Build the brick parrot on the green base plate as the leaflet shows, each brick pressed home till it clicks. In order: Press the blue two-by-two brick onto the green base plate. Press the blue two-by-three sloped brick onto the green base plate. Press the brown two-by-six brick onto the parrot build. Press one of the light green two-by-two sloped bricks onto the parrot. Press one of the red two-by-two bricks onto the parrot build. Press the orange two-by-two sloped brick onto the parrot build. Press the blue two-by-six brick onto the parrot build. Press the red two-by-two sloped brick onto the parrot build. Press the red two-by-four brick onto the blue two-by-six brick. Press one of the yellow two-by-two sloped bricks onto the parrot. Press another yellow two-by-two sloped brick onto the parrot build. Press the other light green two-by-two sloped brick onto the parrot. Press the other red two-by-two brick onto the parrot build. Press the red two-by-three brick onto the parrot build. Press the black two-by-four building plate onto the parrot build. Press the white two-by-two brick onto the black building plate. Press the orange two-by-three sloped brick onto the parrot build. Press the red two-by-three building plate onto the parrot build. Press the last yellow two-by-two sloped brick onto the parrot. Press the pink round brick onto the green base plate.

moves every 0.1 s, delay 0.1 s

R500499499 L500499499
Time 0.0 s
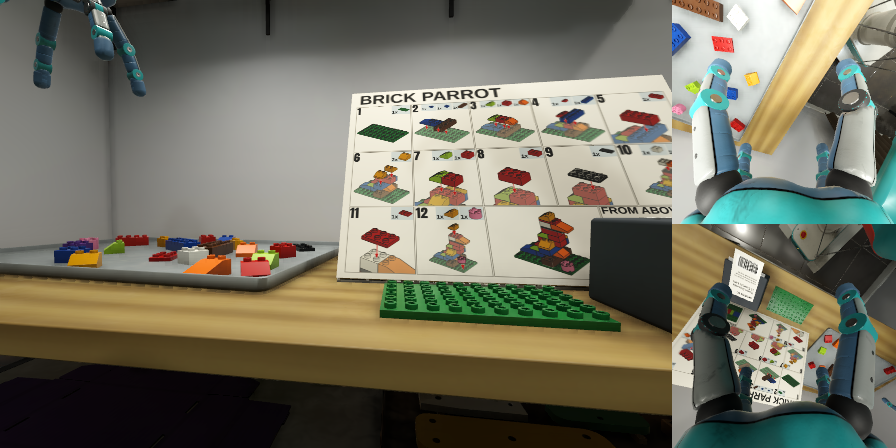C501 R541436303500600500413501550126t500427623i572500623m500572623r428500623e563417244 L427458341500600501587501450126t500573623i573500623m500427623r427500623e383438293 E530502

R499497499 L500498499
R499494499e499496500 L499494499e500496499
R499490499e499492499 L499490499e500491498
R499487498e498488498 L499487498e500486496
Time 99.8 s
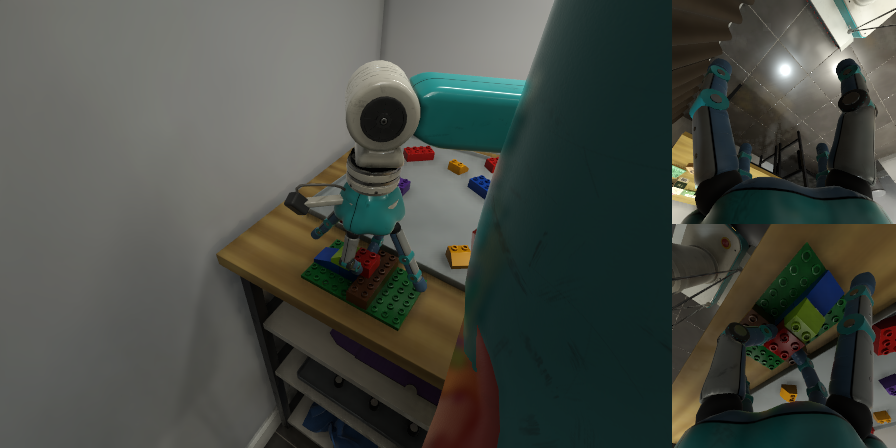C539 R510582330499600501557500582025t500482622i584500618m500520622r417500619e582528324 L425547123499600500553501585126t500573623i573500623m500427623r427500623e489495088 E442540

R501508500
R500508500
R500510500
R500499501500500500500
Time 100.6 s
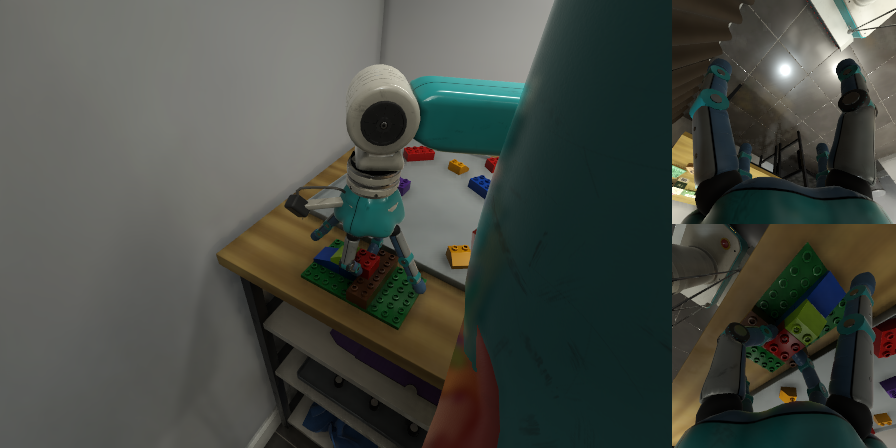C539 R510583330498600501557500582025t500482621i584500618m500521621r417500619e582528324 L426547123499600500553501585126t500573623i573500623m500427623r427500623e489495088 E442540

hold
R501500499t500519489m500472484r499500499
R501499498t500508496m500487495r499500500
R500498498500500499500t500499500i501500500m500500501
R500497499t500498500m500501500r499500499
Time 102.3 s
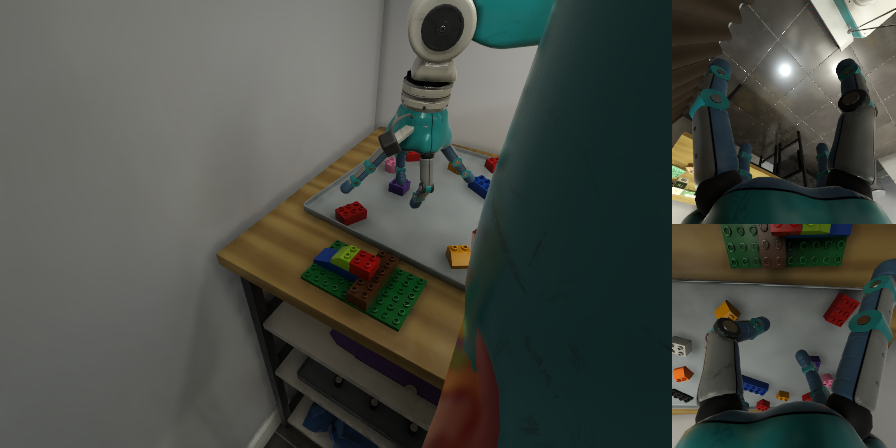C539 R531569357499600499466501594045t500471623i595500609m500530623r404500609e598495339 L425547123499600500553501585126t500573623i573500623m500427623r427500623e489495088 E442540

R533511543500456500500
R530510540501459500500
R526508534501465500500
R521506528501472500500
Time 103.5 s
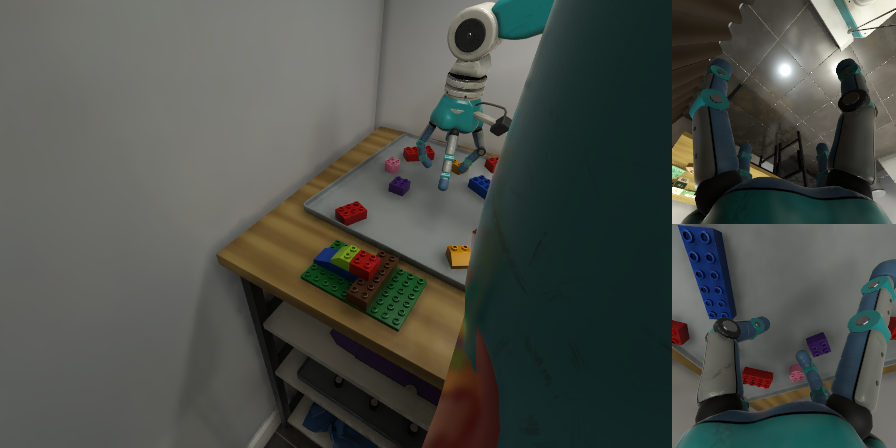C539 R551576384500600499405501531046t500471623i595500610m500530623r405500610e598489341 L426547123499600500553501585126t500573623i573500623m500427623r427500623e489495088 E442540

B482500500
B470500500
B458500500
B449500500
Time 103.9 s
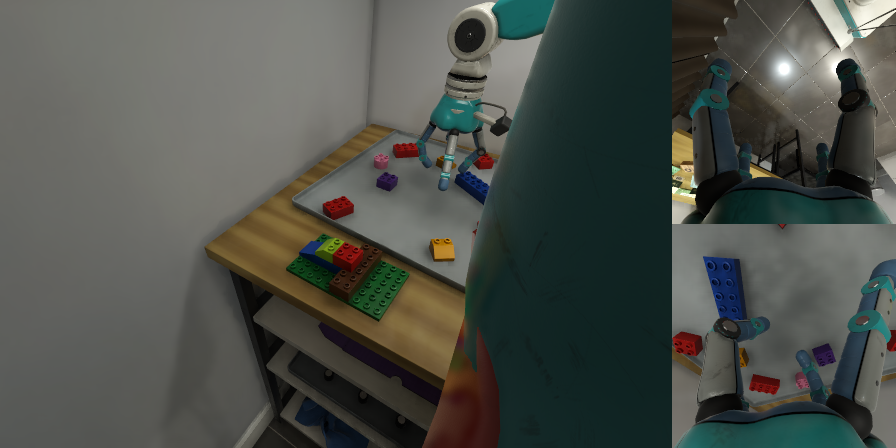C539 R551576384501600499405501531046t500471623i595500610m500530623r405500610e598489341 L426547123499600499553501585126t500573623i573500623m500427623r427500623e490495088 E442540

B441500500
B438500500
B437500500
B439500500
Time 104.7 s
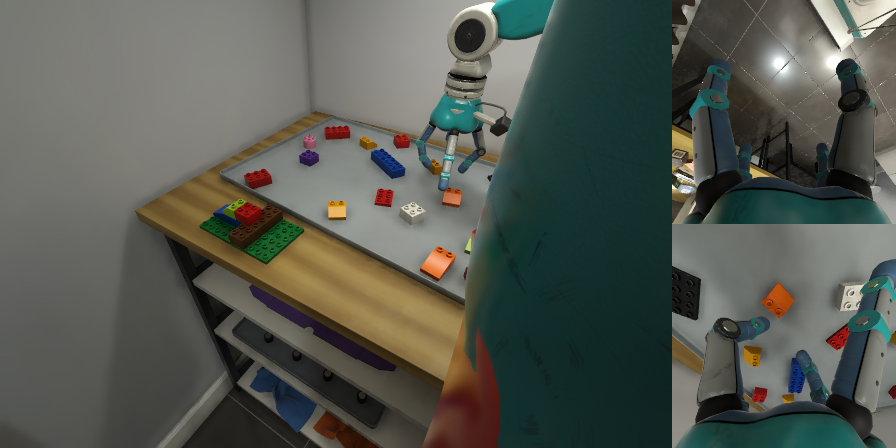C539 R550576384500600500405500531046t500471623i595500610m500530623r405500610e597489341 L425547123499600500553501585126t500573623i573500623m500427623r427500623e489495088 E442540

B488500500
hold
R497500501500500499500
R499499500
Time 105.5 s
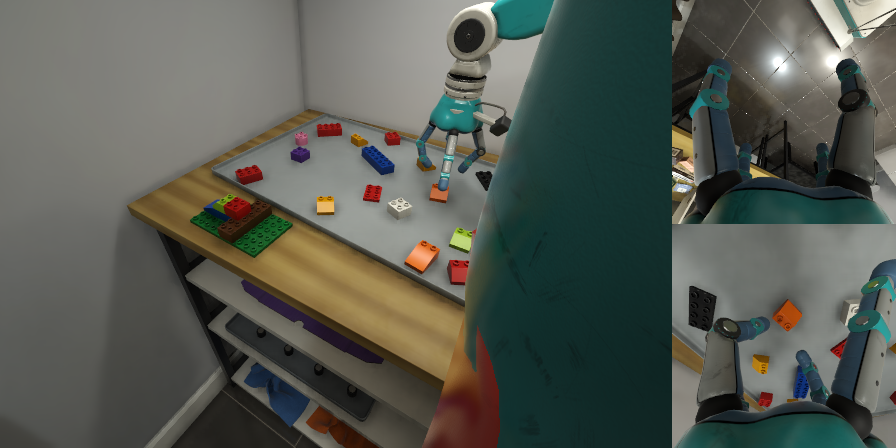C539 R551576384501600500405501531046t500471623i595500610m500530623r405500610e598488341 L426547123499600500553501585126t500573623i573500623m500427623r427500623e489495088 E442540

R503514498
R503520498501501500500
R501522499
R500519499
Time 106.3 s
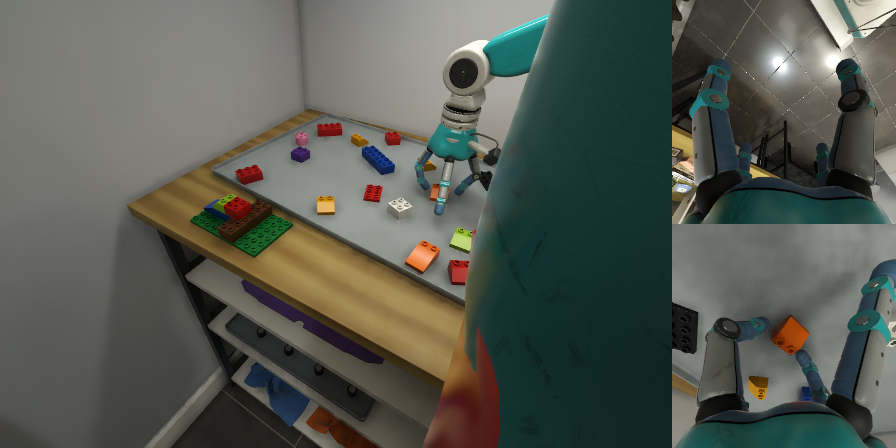C539 R552588383501600500405501532046t500471623i595500610m500530623r405500610e596497340 L425547123499600500553501585126t500573623i573500623m500427623r427500623e489495088 E442540

hold
R499501500
R498502500500501500500
hold
R500500500
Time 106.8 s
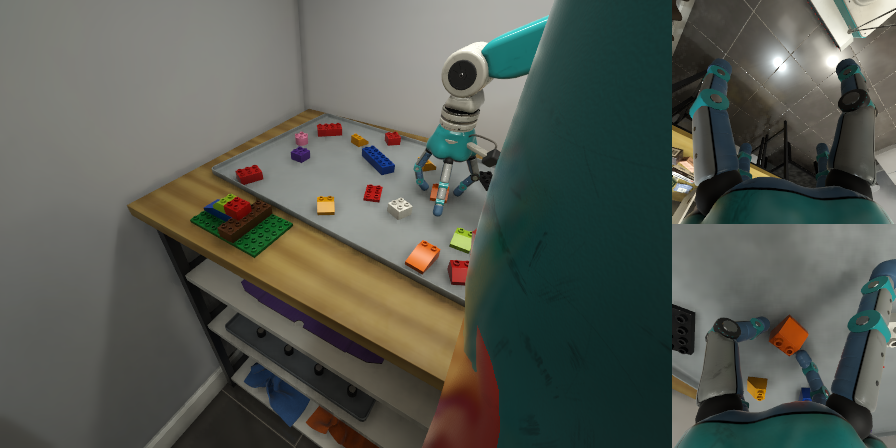C539 R551588383501600500406501533046t500471623i595500610m500530623r405500610e595498340 L426547123499600500553501585126t500573623i573500623m500427623r427500623e489495088 E442540

hold
hold
Rt500504500m500496500
hold
Rt500504500m500496500
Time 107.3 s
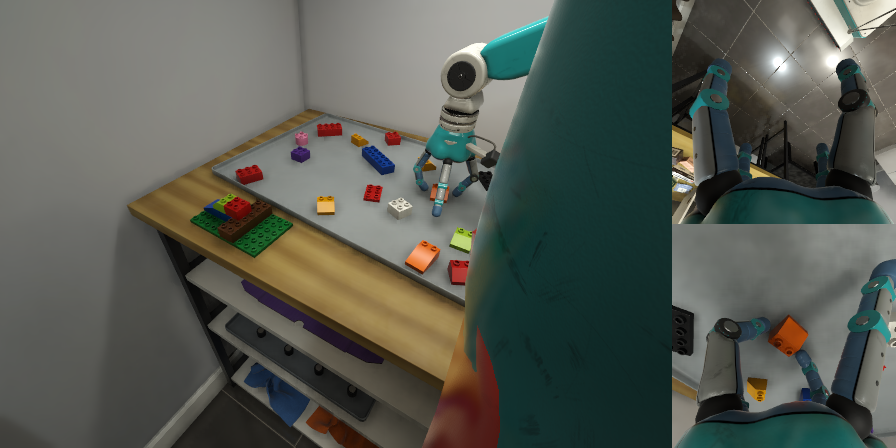C539 R551588383501600500406501533040t500473623i595500610m500527623r405500610e595498340 L426547123499600500553501585126t500573623i573500623m500427623r427500623e489495088 E442540

Rt500504500m500496500
Rt500504500m500496500
Rt500504500m500496500
Rt500504500m500496500
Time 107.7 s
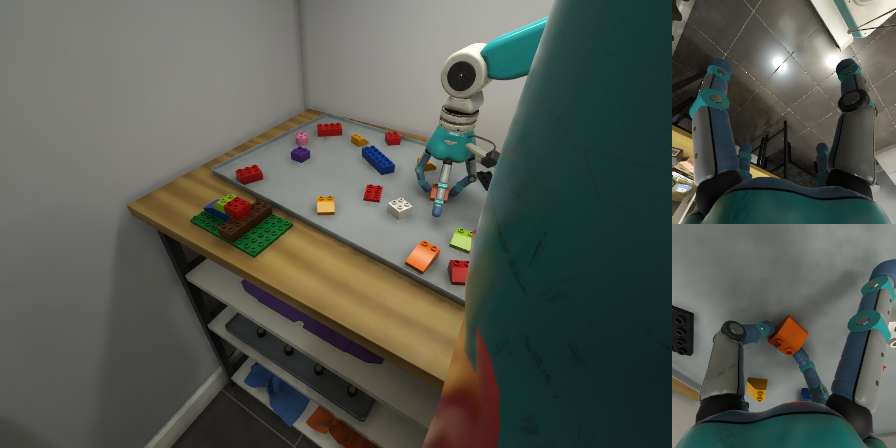C539 R551588383501600500406501533031t500478623i595500610m500523623r405500610e595498340 L425547123499600500553501585126t500573623i573500623m500427623r427500623e489495088 E442540

Rt500504500m500496500
Rt500501500m500499500
Rt500509496i500500499m500486494r501500500
Rt500518490i498500502m500474485r503500502
Rt500524485i495500504m500467477r505500504
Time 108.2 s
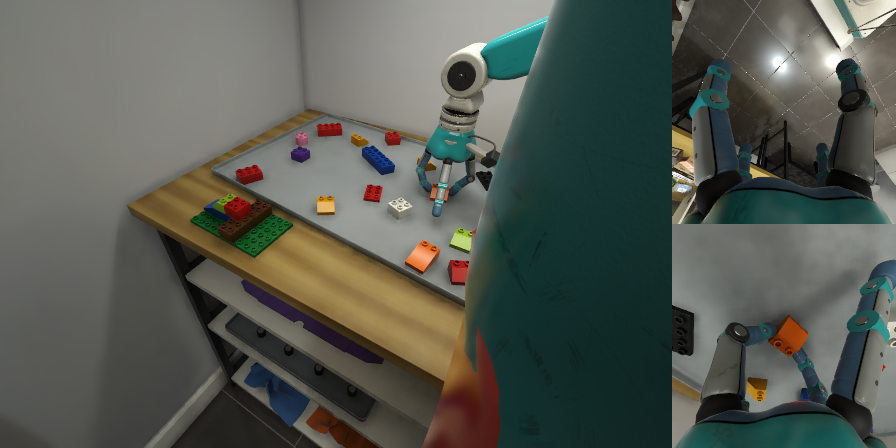C539 R551588383501600500406501533026t500481623i593500611m500520622r408500612e595498340 L426547123499600500553501585126t500573623i573500623m500427623r427500623e489495088 E442540

R500497500t500523486i495500504m500468479r504500503
R500489500i494500504m500468479r503500502
R499479500500499500500i495500504r502500501
R491466498500496500500i495500503r501500500
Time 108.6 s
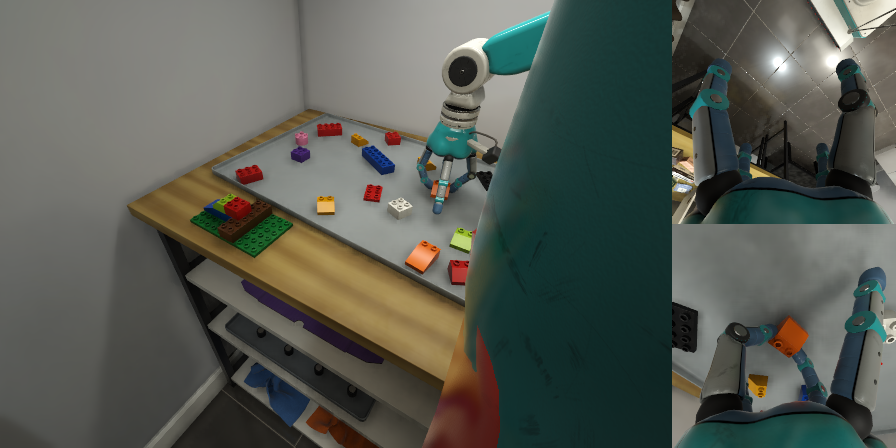C539 R551584383501600500405501532025t500481622i587500616m500520622r416500618e596495340 L426547123499600500553501585126t500573623i573500623m500427623r427500623e489495088 E442540

R479459494500491500500i495500503
R461466489499484500500
R446478485499477500500i496500502r497500498
R438485483500474500500
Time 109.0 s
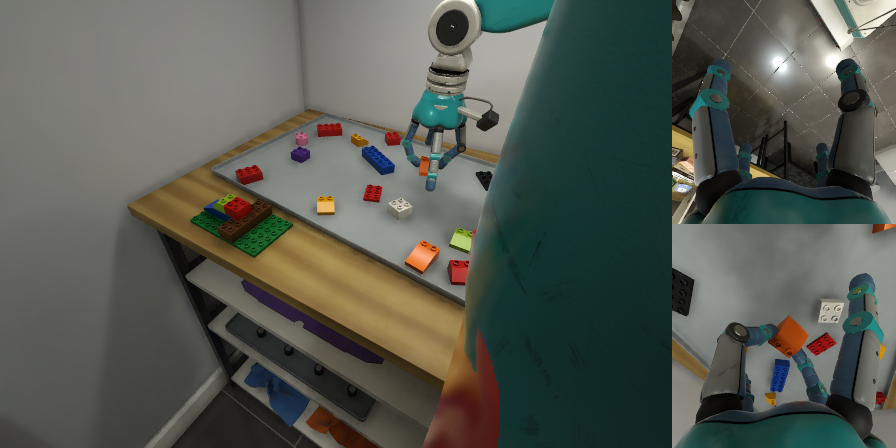C539 R536571379501600500401501511025t500481622i582500619m500520622r419500620e592489345 L425547123499600500553501585126t500573623i573500623m500427623r427500623e489495088 E442540

R437486483500473500500i496500502
R438487482500473500500
R438488482499473501500i497500502
R438492483499474501500
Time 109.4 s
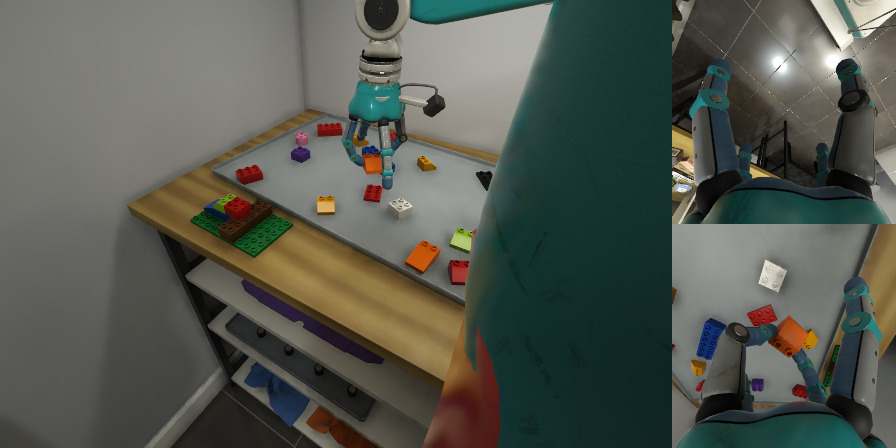C539 R509566371500600500404500471025t500481622i578500621m500520622r418500620e576497351 L426547123499600500553501585126t500573623i573500623m500427623r427500623e489495088 E442540

R437496483500474500500
R436501482500473500500i500500499
R438504482500473501500
R443506484500475501500
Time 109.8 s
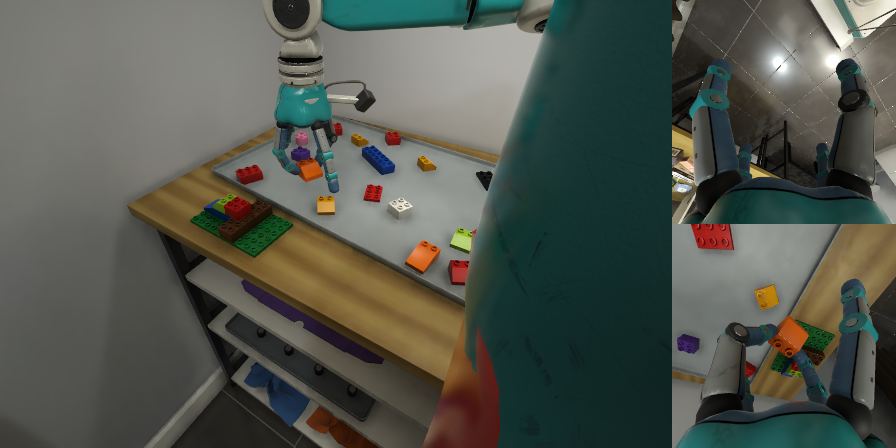C539 R482566364500600500423500436025t500481622i577500621m500520622r418500619e553505353 L426547123499600500553501585126t500573623i573500623m500427623r427500623e490495088 E442540

R449507486500479500500i498500501
R462511489500484500500
R474516492500489501500
R488516496500494501500
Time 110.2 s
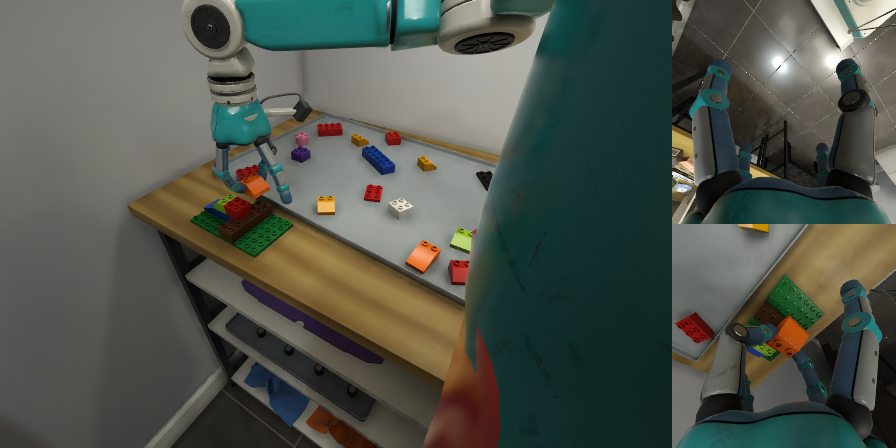C539 R465572359501600499442500419025t500481622i575500622m500520622r418500619e536509351 L426547123499600500553501585126t500573623i573500623m500427623r427500623e490495088 E442540

R497512499
R500507500
R501503500
hold
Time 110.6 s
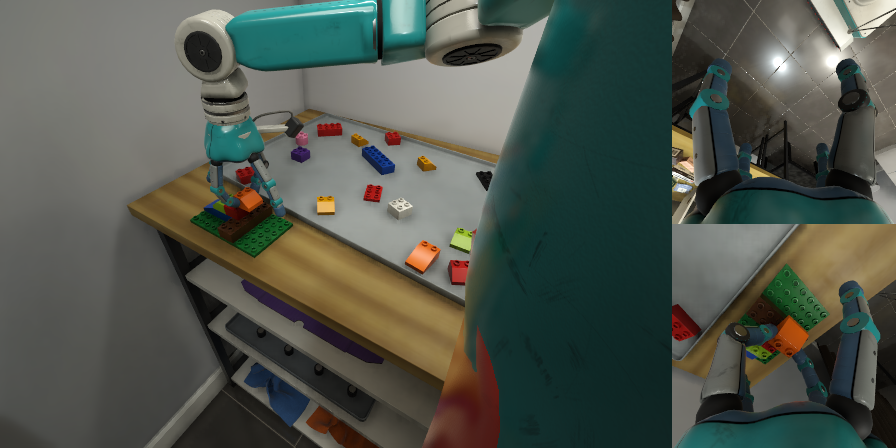C539 R463576359500600499443499418025t500481622i575500622m500520622r418500619e534511350 L426547123499600500553501585126t500573623i573500623m500427623r427500623e489495088 E442540

R501500500
hold
hold
hold
R501499499501500499500
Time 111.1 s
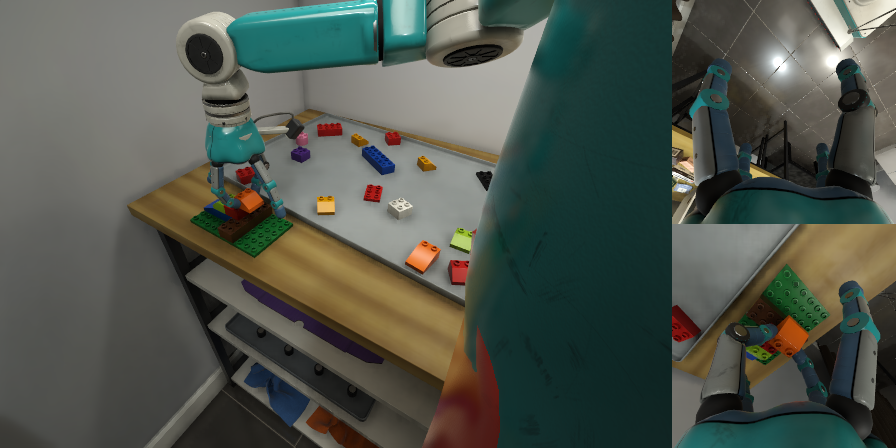C539 R463576359500600499443499418025t500481622i575500622m500520622r418500619e534511350 L426547123499600500553501585126t500573623i573500623m500427623r427500623e489495088 E442540

R502501499502500499500
R501503499
R501504499
R500504500
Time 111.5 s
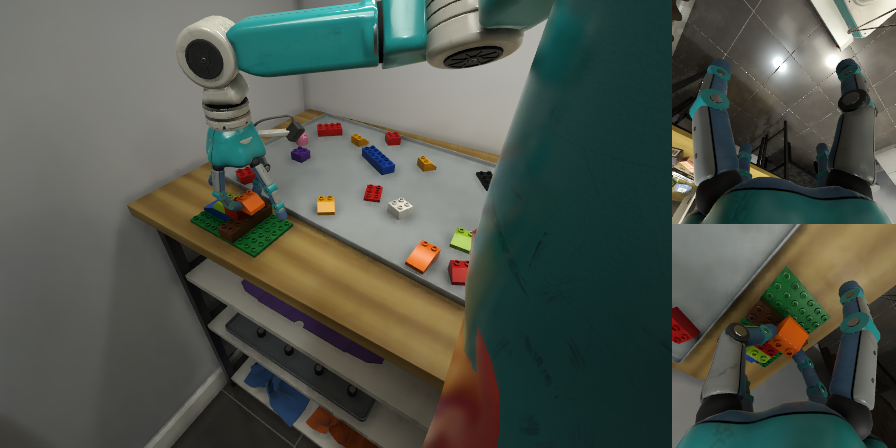C539 R464578358501600501443501418025t500481622i575500622m500520622r417500619e534511349 L426547123499600500553501585126t500573623i573500623m500427623r427500623e489495088 E442540

R500505500
R499505500
R499504501
R499503501
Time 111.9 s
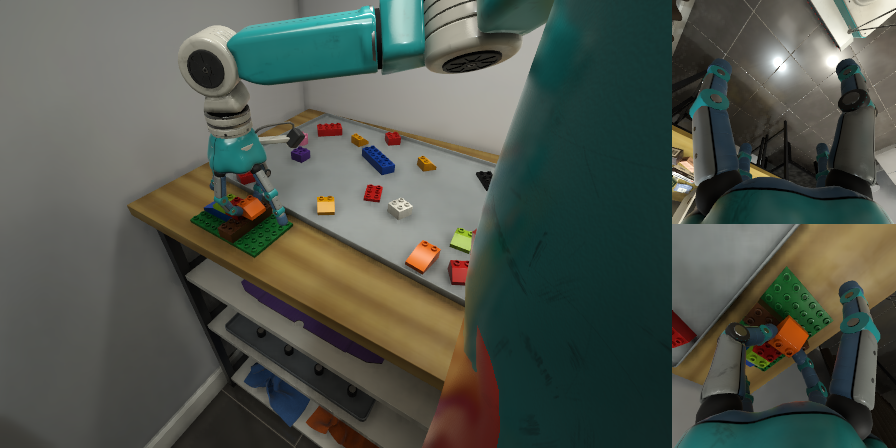C539 R464580359501600501443501418025t500481622i575500622m500520622r417500619e533512348 L426547123499600500553501585126t500573623i573500623m500427623r427500623e489495088 E442540

R499503500
R499503500
R499502501
R500502501
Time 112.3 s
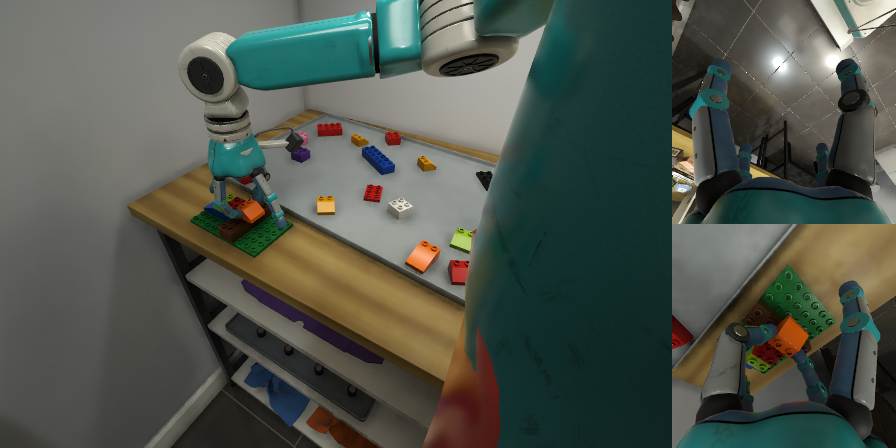C539 R463582359501600501443501418025t500481622i575500622m500520622r417500619e533513348 L426547123499600500553501585126t500573623i573500623m500427623r427500623e489495088 E442540

R500502500
R501502499
R500502499
R500503500
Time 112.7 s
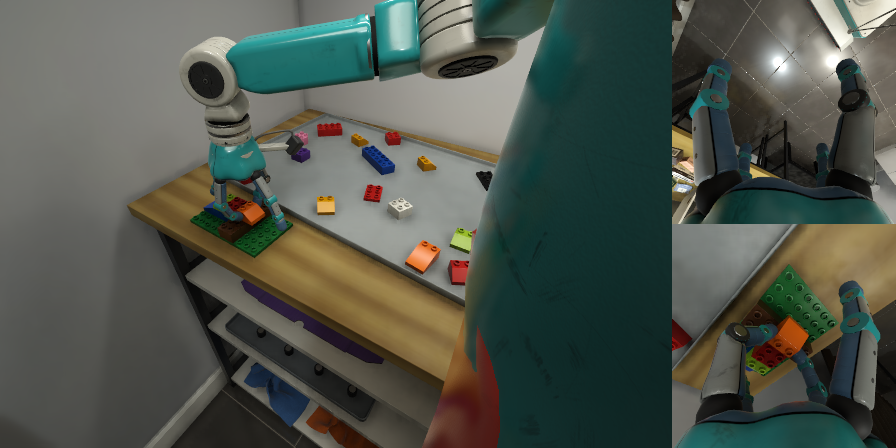C539 R463583359501600501443501418025t500481622i575500622m500520622r417500619e532513348 L426547123499600500553501585126t500573623i573500623m500427623r427500623e489495088 E442540

R500504500
R501506500
R501508500
R500508500
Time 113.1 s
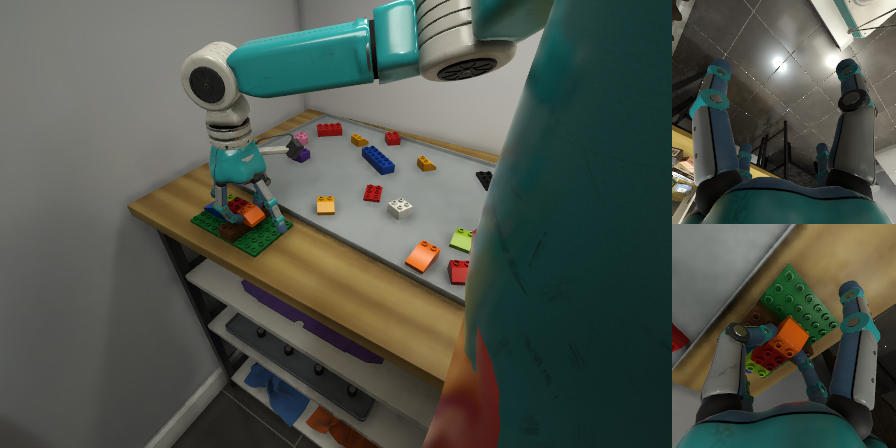C539 R463584359500600501443501418025t500482622i575500622m500520622r417500619e532514347 L425547123499600500553501585126t500573623i573500623m500427623r427500623e489495088 E442540

R500499500
hold
hold
hold
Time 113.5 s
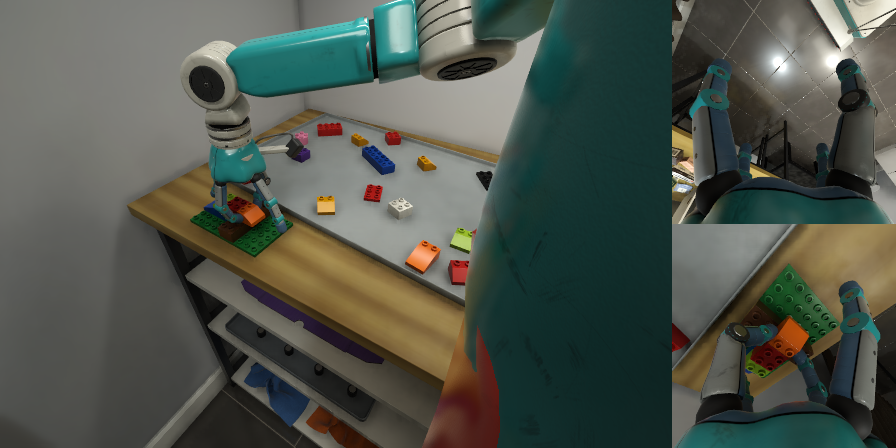C539 R463584359501600501443501418025t500482622i575500622m500520622r417500619e532514347 L426547123499600500553501585126t500573623i573500623m500427623r427500623e490495088 E442540

hold
hold
R500499499t500519489m500472483
R499498498t500509496m500487494r499500500
Rt500499500m500500501
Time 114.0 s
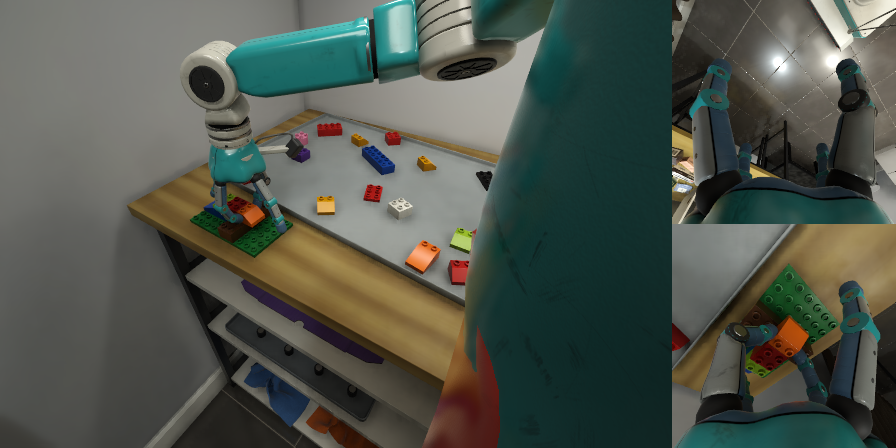C539 R463584359501600501443501418026t500481622i575500622m500520622r417500619e532514347 L426547123499600500553501585126t500573623i573500623m500427623r427500623e489495088 E442540

R500497499t500498500m500502500
R500495500t500498500m500503500
R500493501t500497499m500504499r501500501
R500485501t500494500i509500495m500506500r495500497
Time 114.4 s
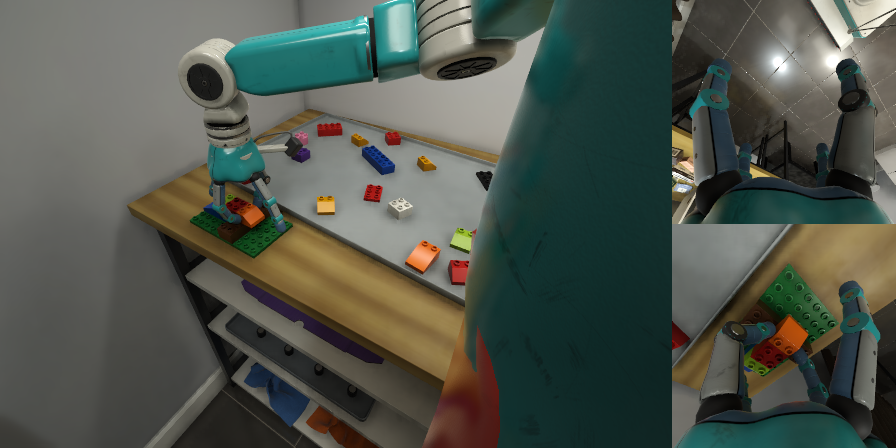C539 R463582359501600501443501418032t500478622i575500622m500523622r417500618e532513348 L426547123499600500553501585126t500573623i573500623m500427623r427500623e489495088 E442540

R504477503500501500500t500494501i513500493r492500494
R517472514500504500500t500495501i514500492m500504501r491500493
R532472528501508501500i513500491r495500496
R545478539501511501500i509500493r495500496
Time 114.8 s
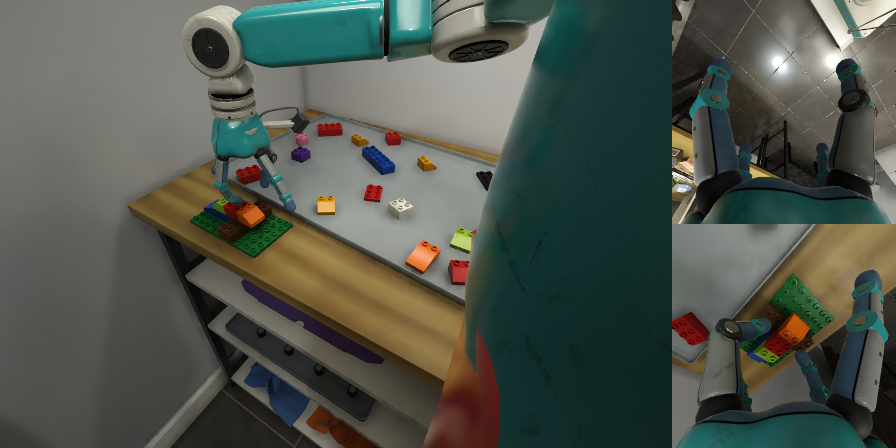C539 R470572365500600502438502421043t500471623i589500614m500528623r411500615e540508352 L426547123499600500553501585126t500573623i573500623m500427623r427500623e490495088 E442540

R551486544500513501500t500499500i506500495m500501500
R552493546500513501500
R553497548501514501500i502500498
R552503547501514501500r497500497
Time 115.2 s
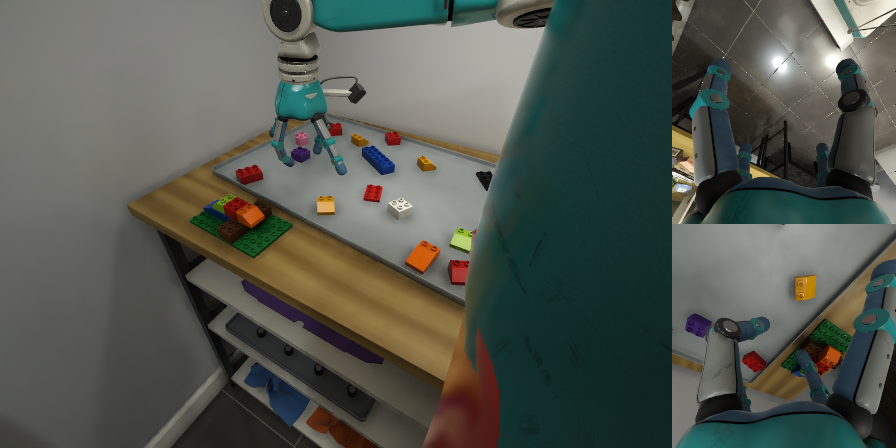C539 R492568385499600503424501435045t500471623i595500609m500529623r409500613e557501355 L426547123499600500553501585126t500573623i573500623m500427623r427500623e489495088 E442540

R551508546501513501500
R549511544501513501500r496500497
R546511541501512501500
R540509535501510501500r497500497
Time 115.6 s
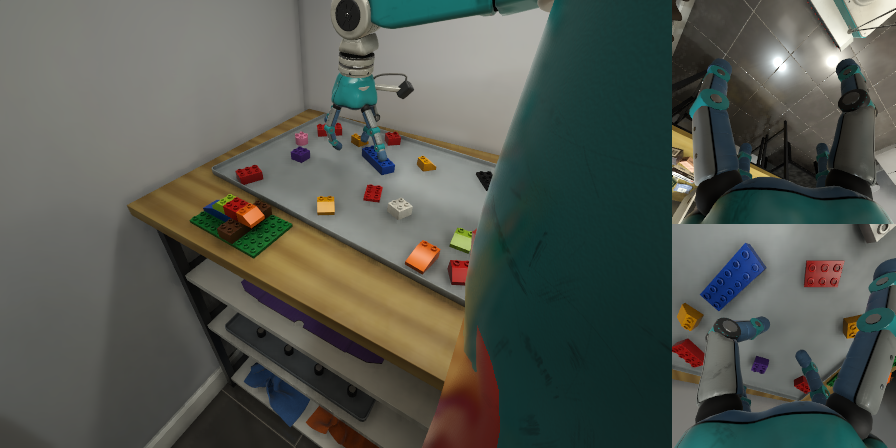C539 R513573404498600504413500451045t500470623i596500608m500529623r408500612e564499354 L425547123499600500553501585126t500573623i573500623m500427623r427500623e489495088 E442540

R532507528502508501500r497500497
R523505520502506500500r497500497
R516503513501504500500r498500498
R507501507500502500500
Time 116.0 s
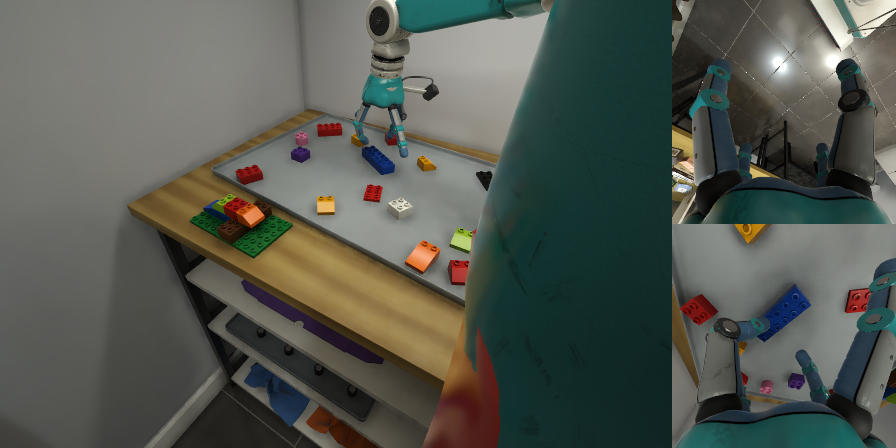C539 R524575413498600506409500459045t500470623i596500608m500529623r409500613e564499354 L426547123499600500553501585126t500573623i573500623m500427623r427500623e489495088 E442540

Rr498500498
hold
Rr496500497
R500500500
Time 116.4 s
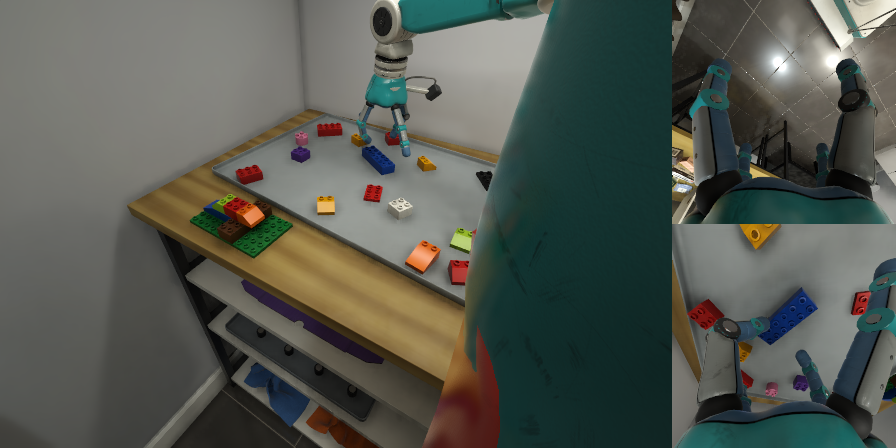C539 R524576414498600506409500460045t500470623i596500608m500529623r410500614e564500354 L426547123499600500553501585126t500573623i573500623m500427623r427500623e489495088 E442540

R500507501500501500500
R500515502500502500500r497500497
R500521502r497500497
R500523501501501499500r497500497
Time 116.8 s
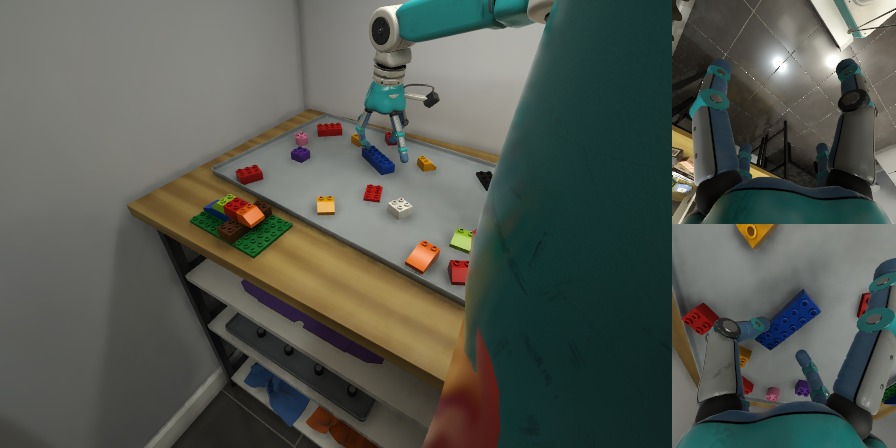C539 R524582414498600505408500461045t500470623i596500608m500529623r407500611e560503353 L426547123499600500553501585126t500573623i573500623m500427623r427500623e489495088 E442540

R500519500
R500512500
R500506500
hold
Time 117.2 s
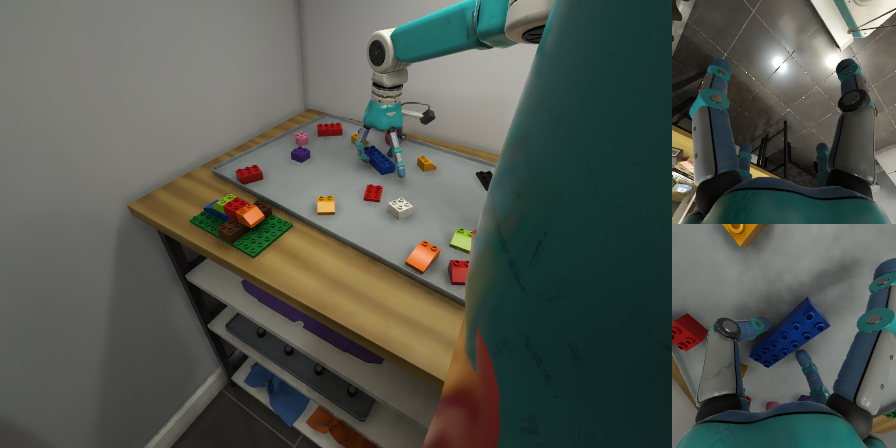C539 R524588414499600506408501462045t500470623i596500608m500529623r407500611e556506353 L426547123499600500553501585126t500573623i573500623m500427623r427500623e489495088 E442540

hold
R500499500
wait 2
Rt500504500m500496500r497500497
hold
Rt500504500m500495500
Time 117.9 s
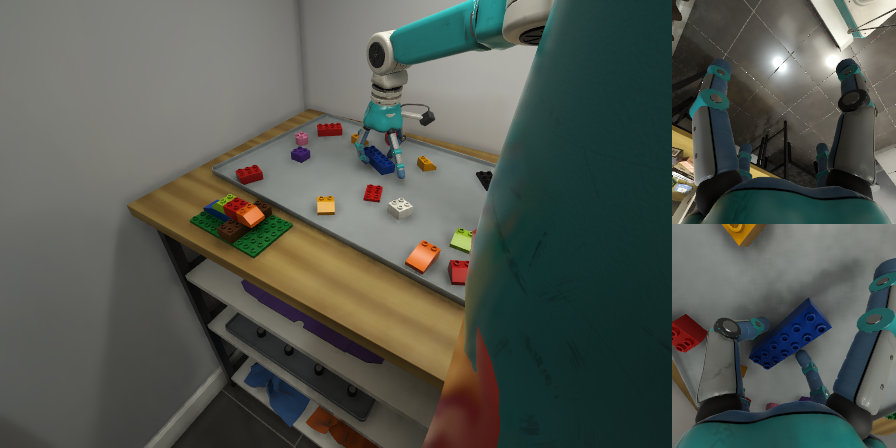C539 R524588415499600506408502462042t500472623i596500608m500528623r407500611e556506353 L426547123499600500553501585126t500573623i573500623m500427623r427500623e489495088 E442540

Rt500504500m500495500
Rt500504500m500495500
Rt500504500m500495500
Rt500504500m500495500
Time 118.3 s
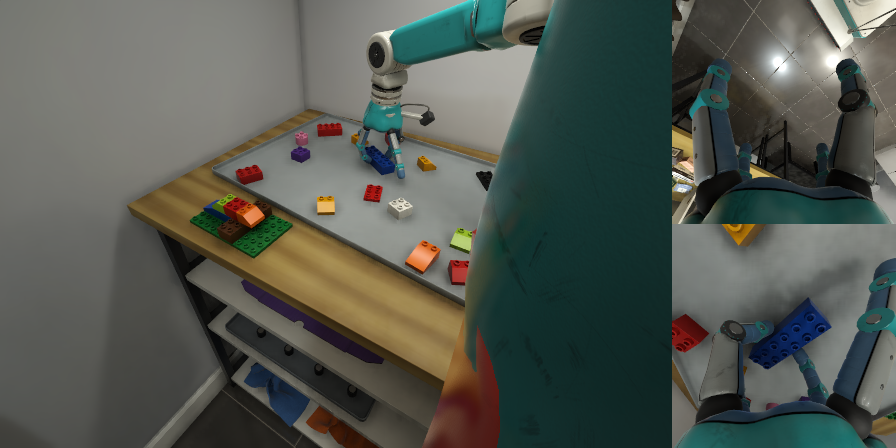C539 R524588415499600506408501462031t500477623i596500608m500522623r407500611e556506353 L426547123499600500553501585126t500573623i573500623m500427623r427500623e489495088 E442540

Rt500504500m500495500
Rt500505498i500500501m500492497r497500497
Rt500514493i497500502m500479489r499500499
Rt500522486i495500504m500468478r502500501
Rt500523486i495500504m500467477r504500503
R500497500t500523486i495500504m500467477r504500503
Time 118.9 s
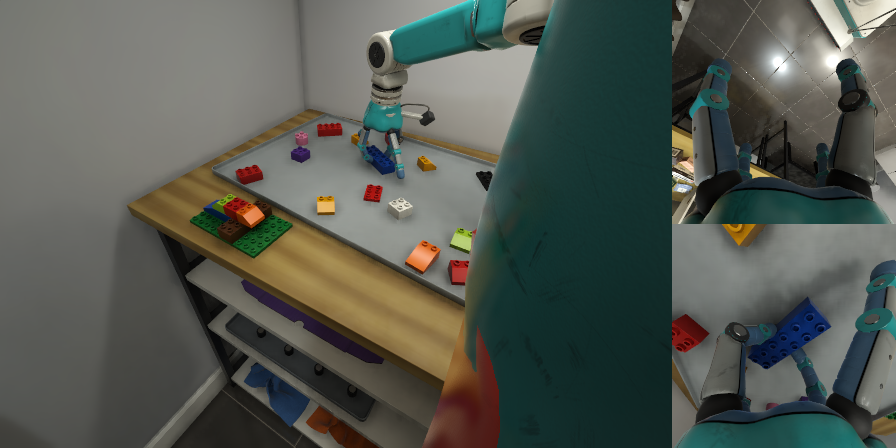C539 R524588415499600506408502462025t500481622i593500611m500519623r410500614e556506352 L426547123499600500553501585126t500573623i573500623m500427623r427500623e489495088 E442540

R500488500i495500504r503500502
R499477499500501500500i494500504
R492465492500504500500i494500504
R482459482500509500500i494500504r499500499
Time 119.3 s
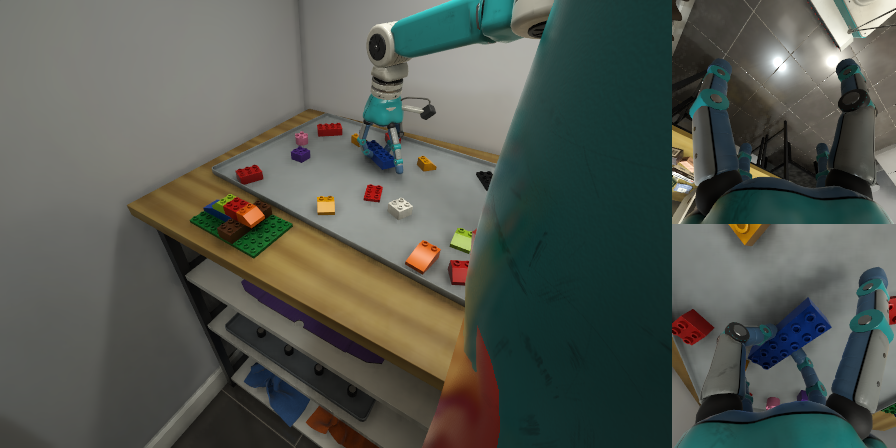C539 R523582414499600507407502463025t500481622i587500616m500519623r417500619e561502353 L426547123499600500553501585126t500573623i573500623m500427623r427500623e489495088 E442540

R468466471499515500500i494500503
R456477461499520500500i494500503
R450484457499523501500i494500503
R449485456499524501500e484505501
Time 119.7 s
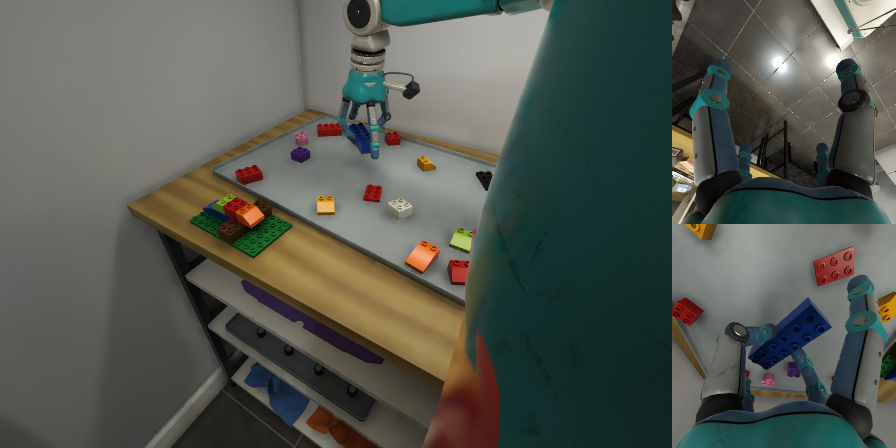C539 R508569401501600507401501486025t500481622i580500620m500519623r419500620e563500354 L426547123499600499553501585126t500573623i573500623m500427623r427500623e489495088 E442540

R449488455499524500500
R449492456500524500500
R448499455500524501500
R449503456499523501500
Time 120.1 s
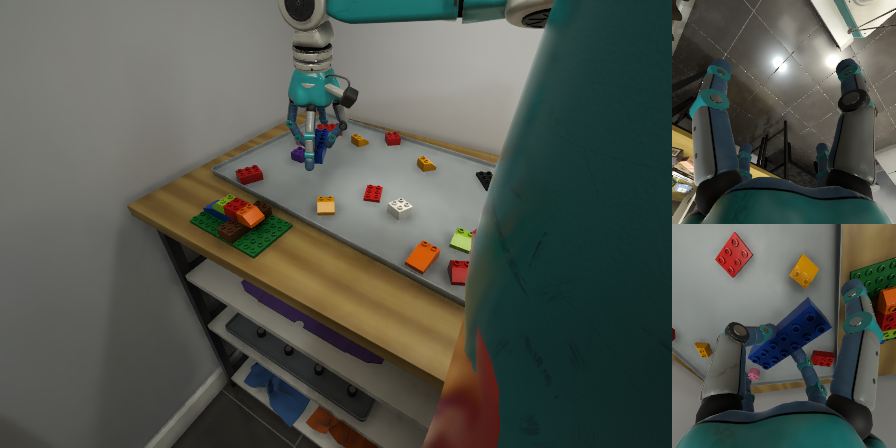C539 R486565382502600507402500521025t500481622i577500621m500519623r419500620e551506353 L426547123499600500553501585126t500573623i573500623m500427623r427500623e489495088 E442540

R452505458499522500500
R457506463500520500500
R466510470500516500500
R476512478500512501500
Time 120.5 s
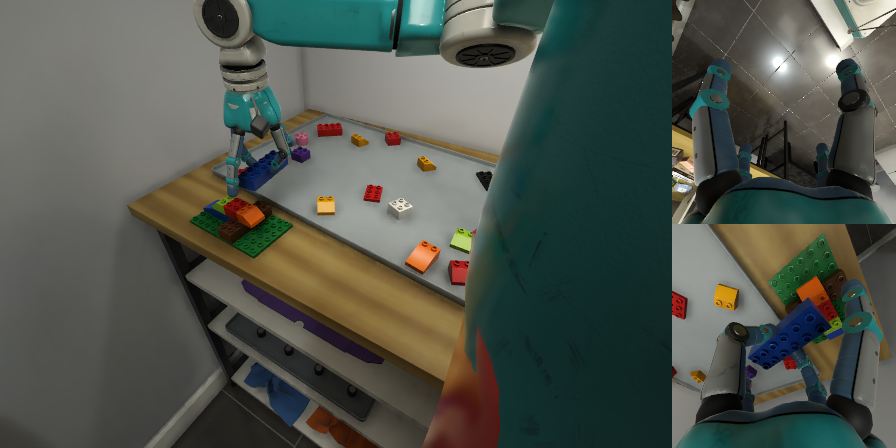C539 R466568364503600505413500549025t500481622i577500621m500519623r419500620e534513348 L426547123499600500553501585126t500573623i573500623m500427623r427500623e490495088 E442540

R487513488500507501500
R496513496
R500508500
R501503500
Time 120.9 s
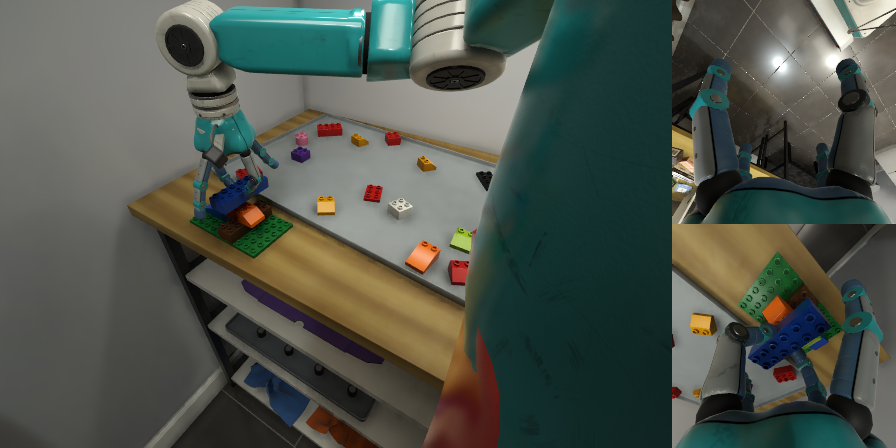C539 R461574360503600505418500557025t500481622i577500621m500519623r419500620e531516345 L426547123499600500553501585126t500573623i573500623m500427623r427500623e490495088 E442540

hold
hold
R500499500
hold
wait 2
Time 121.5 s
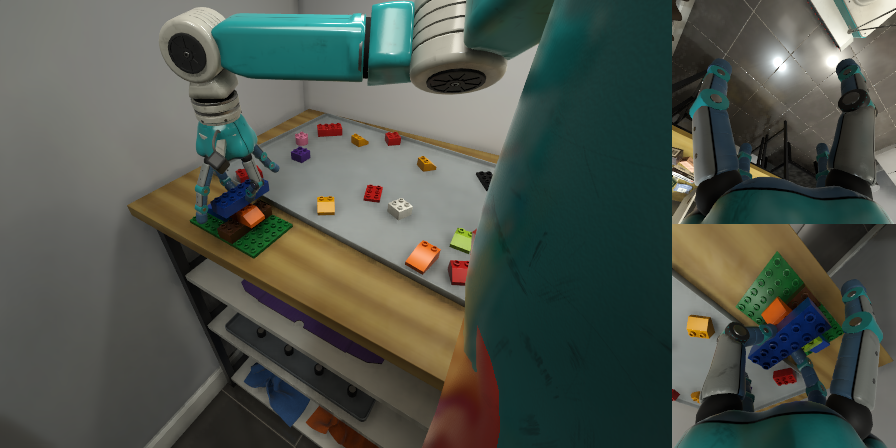C539 R461575360503600505418499557025t500481622i577500621m500519623r419500620e531516345 L426547123499600500553501585126t500573623i573500623m500427623r427500623e489495088 E442540

R500500500500500499500
R500502499
R499504498501500499500
R500504499501500499500
R500502499
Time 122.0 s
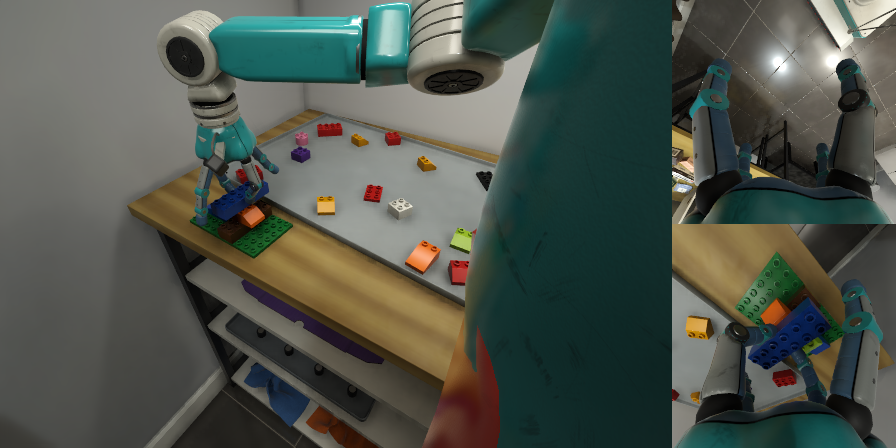C539 R461576360504600506418500557025t500481622i577500621m500519623r419500620e530517344 L426547123499600500553501585126t500573623i573500623m500427623r427500623e489495088 E442540

R500501500
R500502500
R500503500
R501504500
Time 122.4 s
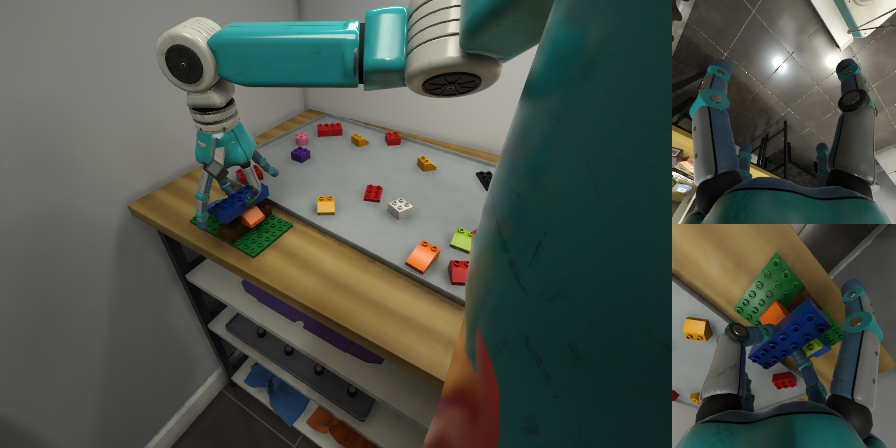C539 R461578360505600506418500557025t500481622i577500621m500519623r419500620e529517344 L426547123499600500553501585126t500573623i573500623m500427623r427500623e489495088 E442540

R501506500
R501508500
R501509500
R501510500
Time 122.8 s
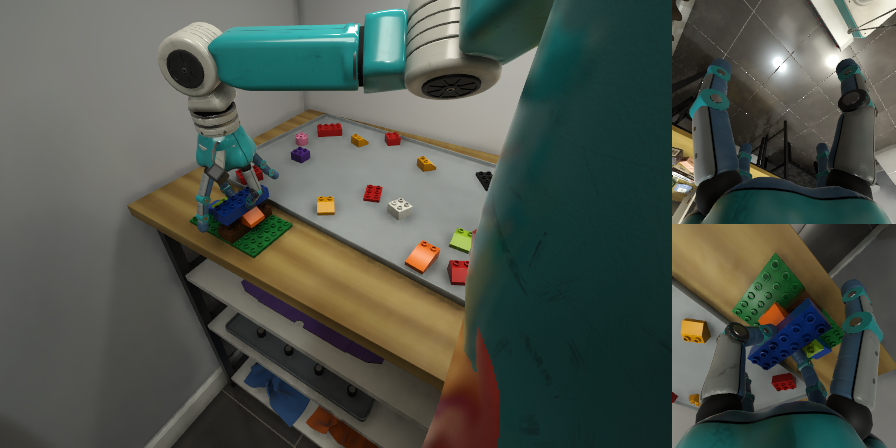C539 R461579360504600506418500557025t500481622i577500621m500519622r419500620e529517344 L425547123499600500553501585126t500573623i573500623m500427623r427500623e489495088 E442540

R501512500
R499500501500500500500
R500499500
hold
